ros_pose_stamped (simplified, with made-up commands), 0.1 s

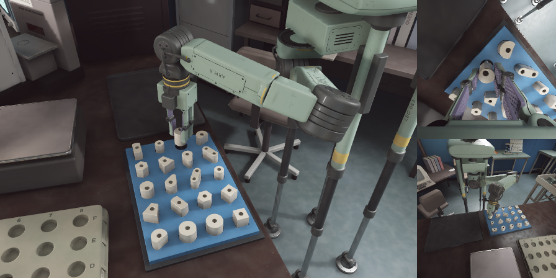R 600 72 75, 0 -1 -100, -69 72 -1, 30. Base. Camera 753 801 659, -23 -73 -64, -95 31 0
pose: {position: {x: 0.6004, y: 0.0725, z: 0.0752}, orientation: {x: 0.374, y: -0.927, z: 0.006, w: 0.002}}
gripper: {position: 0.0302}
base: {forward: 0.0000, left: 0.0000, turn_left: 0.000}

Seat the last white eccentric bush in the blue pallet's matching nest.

pose: {position: {x: 0.6002, y: 0.0726, z: 0.0681}, orientation: {x: 0.374, y: -0.927, z: 0.005, w: 0.001}}
gripper: {position: 0.0226}
base: {forward: 0.0000, left: -0.0001, turn_left: 0.000}
